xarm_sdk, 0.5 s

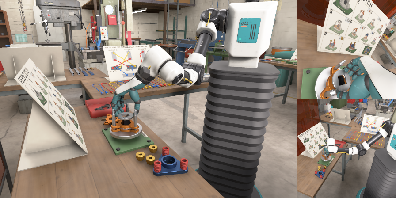R 576 -375 96, 2 -1 -100, 21 -98 1, 49, tips 15 14 124, 22 81 126, 4 76 125, -12 72 122, -28 74 109. Base. Camera 1135 -44 373, -87 -38 -33, -40 92 1
arm.set_servo_cartesian([576.3, -375.2, 96.0, 179.3, -1.0, 12.2])
arm.set_gripper_position(431)
arm.move_thumb(15.0, 14.5, 124.3)
arm.move_index(21.8, 80.7, 125.5)
arm.move_middle(3.6, 75.7, 125.1)
arm.move_ring(-12.3, 71.7, 121.9)
arm.move_little(-27.5, 73.9, 109.0)
base.move(0.0, 0.0, 0.0)

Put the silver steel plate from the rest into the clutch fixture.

arm.set_servo_cartesian([576.6, -375.2, 88.6, 179.3, -1.1, 12.2])
arm.set_gripper_position(302)
arm.move_thumb(17.0, 36.5, 120.3)
arm.move_index(20.6, 64.3, 123.2)
arm.move_middle(3.9, 69.6, 123.8)
arm.move_ring(-12.3, 71.6, 121.9)
arm.move_little(-27.5, 73.8, 109.0)
base.move(0.2, 0.0, 0.0)
